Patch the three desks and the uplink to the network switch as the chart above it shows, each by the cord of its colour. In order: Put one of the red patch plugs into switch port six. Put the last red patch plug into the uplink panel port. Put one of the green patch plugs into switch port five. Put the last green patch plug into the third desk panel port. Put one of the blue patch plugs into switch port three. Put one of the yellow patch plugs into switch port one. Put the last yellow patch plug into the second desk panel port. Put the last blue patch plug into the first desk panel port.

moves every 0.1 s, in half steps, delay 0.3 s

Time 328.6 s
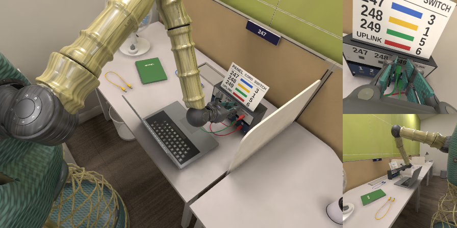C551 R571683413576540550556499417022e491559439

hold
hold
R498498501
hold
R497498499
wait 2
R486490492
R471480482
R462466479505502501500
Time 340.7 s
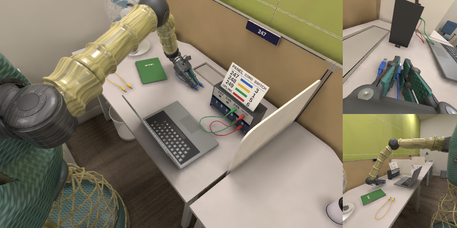C551 R535708481556541428422499438011e486589450

R469440421452464517500
R472452417448462519500
R474460418448462519500
R481470418448460519500
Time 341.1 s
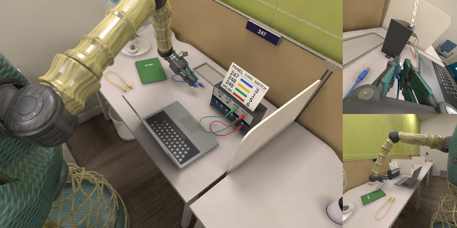C551 R530692467567530432437474426011e483568447

R489478423448460519500
R498486427448460519500
R506492431448460519500
R514496438448460519500
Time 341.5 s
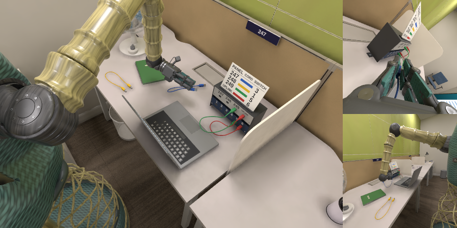C551 R526685452581519444462443427011e480560446

R522502443449460521500
R531508447449460521500
R540516450450460518500
R548528455450460518500
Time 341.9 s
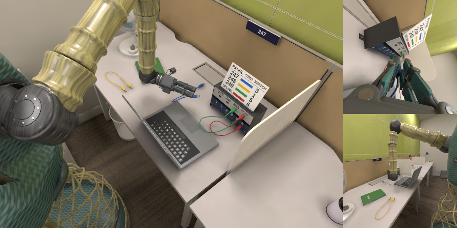C551 R527683437593514465493415447011e477555446

R554538458451462520500
R555548463457468518500
R552556467467472515500e522546506
R545556473477480509500
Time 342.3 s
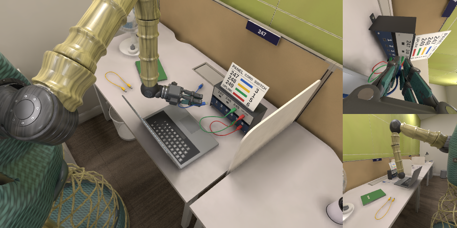C551 R537687425598520491519402489011e478557446

R534548482485488506500
R518528492
hold
hold
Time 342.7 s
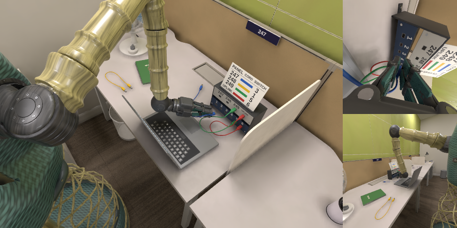C551 R548699419596528503527405516011e483568447

R497498499500500500500
hold
hold
hold
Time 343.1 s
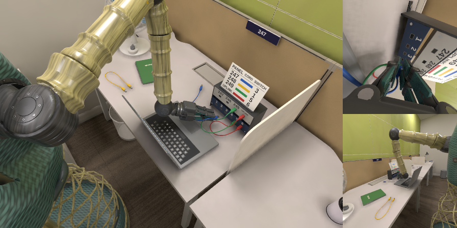C551 R549701418596529504528406517011e484569447

hold
hold
hold
R511502507504494495500
